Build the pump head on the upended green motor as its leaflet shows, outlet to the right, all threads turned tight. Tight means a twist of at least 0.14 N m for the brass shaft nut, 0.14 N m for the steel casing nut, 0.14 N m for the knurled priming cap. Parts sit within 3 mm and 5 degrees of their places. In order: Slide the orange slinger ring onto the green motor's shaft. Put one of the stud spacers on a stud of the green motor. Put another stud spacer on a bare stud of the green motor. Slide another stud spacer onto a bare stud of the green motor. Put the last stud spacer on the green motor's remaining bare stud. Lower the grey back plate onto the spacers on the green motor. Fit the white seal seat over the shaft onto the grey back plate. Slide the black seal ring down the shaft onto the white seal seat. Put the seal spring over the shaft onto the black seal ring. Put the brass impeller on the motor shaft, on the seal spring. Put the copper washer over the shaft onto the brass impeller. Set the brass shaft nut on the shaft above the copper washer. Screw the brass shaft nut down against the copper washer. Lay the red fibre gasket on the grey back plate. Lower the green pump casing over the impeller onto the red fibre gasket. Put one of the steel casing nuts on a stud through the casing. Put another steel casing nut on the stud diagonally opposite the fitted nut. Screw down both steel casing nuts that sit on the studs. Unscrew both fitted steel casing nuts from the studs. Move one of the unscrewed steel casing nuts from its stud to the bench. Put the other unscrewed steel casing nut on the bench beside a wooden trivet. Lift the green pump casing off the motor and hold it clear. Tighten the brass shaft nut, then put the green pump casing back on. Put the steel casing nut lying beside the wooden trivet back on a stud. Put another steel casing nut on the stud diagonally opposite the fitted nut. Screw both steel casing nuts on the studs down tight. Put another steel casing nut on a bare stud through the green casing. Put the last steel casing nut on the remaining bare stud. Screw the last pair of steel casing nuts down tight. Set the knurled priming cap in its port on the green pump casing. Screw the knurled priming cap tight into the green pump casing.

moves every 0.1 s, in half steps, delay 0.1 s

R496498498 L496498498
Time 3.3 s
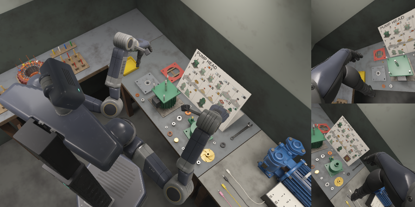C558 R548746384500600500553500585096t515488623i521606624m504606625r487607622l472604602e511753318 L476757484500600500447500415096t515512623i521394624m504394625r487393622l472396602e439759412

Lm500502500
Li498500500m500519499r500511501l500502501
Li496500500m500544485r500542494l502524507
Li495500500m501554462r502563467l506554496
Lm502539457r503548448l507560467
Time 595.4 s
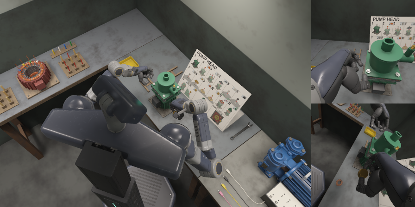C558 R516814433488599493451501587012t518528607i518564608m506544563r490542556l478541551e554810355 L481810484550582471449501414013t517473607i517433608m507457574r490460566l479461559e387808437

R507432561500538500500
R508432566500538500500e547440586
R508432570503536499500
R510434571503536499500
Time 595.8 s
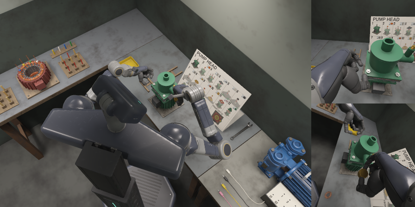C558 R518799448487599496478501598012t518528607i518564608m506544563r490542556l478541551e564799373 L481810484550582471449501414013t517473607i517433608m507457574r490460566l479461559e387808436

R511438569502536501500
R509460562502534501500
R508488551500528500500
R505518530500516500500
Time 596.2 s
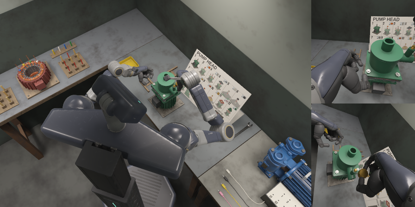C558 R520789463486599500503501600012t518528607i518564608m506544563r490542556l478541551e567787390 L481810484550582471449501414013t517473607i517433608m507457574r490460566l479461559e387808436

R502536512503506499500e494518489
R500528500503502499500e498514484
hold
R499500497500500500500
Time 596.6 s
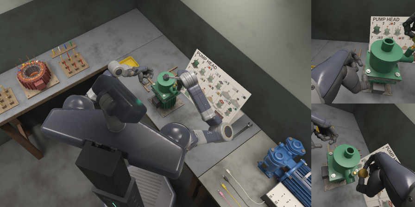C558 R520794466487599501509500600012t518528607i518564608m506544563r490542556l478541551e566789390 L481810484550582471449501414013t517473607i517433608m507457574r490460566l479461559e387808436

hold
R494500498
R479500498502500501500
R466500499
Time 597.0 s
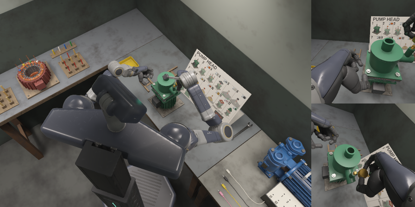C558 R519794466486599501509500600012t518528607i518564608m506544563r490542556l478541551e566789390 L481810484550582471449501414013t517473607i517433608m507457574r490460566l479461559e387808436

R475500498503500499500
R490502498
R499506497
R499508497
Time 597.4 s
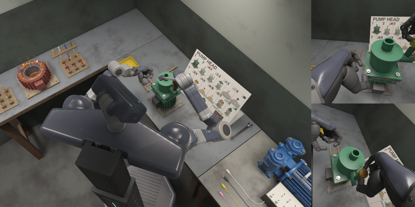C558 R515795466487599502509499600012t518528607i518564608m506544563r490542556l478541551e565789392 L481810484550582471449501414013t517473607i517433608m507457574r490460566l479461559e387808436

R499510497
R499510497
hold
hold
